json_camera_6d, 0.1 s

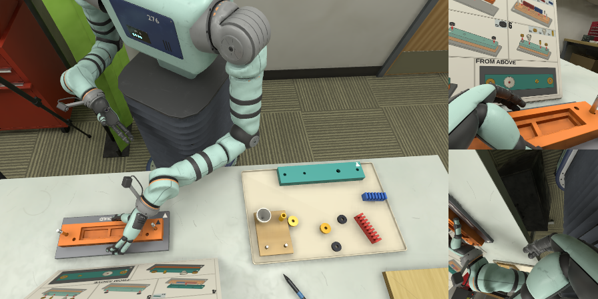R -309 -51 778, 57 57 -59, 39 45 81, 81, tips 13 -10 103, 18 89 104, 3 90 105. L -302 229 733, -82 34 46, -8 -87 49, 69, tips 13 2 104, 18 -80 105, 3 -80 106. Base. Camera 792, 3 -50 -87
{"right": {"position": [-0.309, -0.051, 0.778], "rotation": [-0.728, 0.685, -0.030, 0.389, 0.448, 0.805], "gripper": 0.081, "thumb": [0.013, -0.010, 0.103], "index": [0.018, 0.089, 0.104], "middle": [0.003, 0.090, 0.105]}, "left": {"position": [-0.302, 0.229, 0.733], "rotation": [-0.565, -0.365, -0.740, -0.080, -0.869, 0.489], "gripper": 0.069, "thumb": [0.013, 0.002, 0.104], "index": [0.018, -0.080, 0.105], "middle": [0.003, -0.080, 0.106]}, "base": [0.000, 0.000, 0.000]}

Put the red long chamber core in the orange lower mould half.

{"right": {"position": [-0.309, -0.051, 0.778], "rotation": [-0.728, 0.685, -0.032, 0.387, 0.449, 0.805], "gripper": 0.081, "thumb": [0.013, -0.010, 0.103], "index": [0.018, 0.089, 0.104], "middle": [0.003, 0.090, 0.105]}, "left": {"position": [-0.301, 0.221, 0.719], "rotation": [-0.565, -0.365, -0.740, -0.080, -0.868, 0.489], "gripper": 0.069, "thumb": [0.013, 0.002, 0.104], "index": [0.018, -0.080, 0.105], "middle": [0.003, -0.080, 0.106]}, "base": [0.000, 0.000, 0.000]}
